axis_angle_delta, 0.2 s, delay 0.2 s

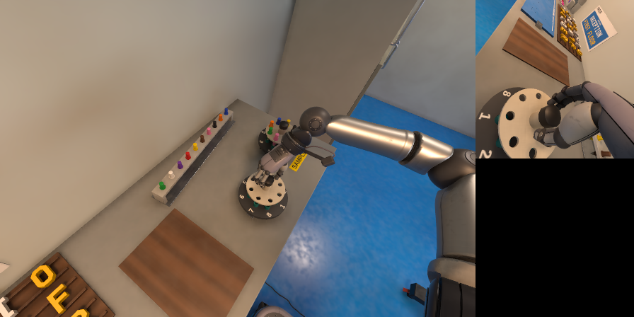R 433 -307 123, -2 -1 -100, 49 87 -2, 37, tips 12 14 105, 20 64 106, 5 64 106, -8 34 55. Base. Camera 354 31 630, 30 -54 -79, -82 -57 8

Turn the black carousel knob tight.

position: 0.2 0.1 0.2; rotation: 0.02 -0.01 1.00 58.9; thumb: 0.0 0.0 0.0; index: 0.0 0.0 0.0; middle: 0.0 0.0 -0.1; ring: 0.0 0.0 0.0
base: 0.0 0.0 0.0
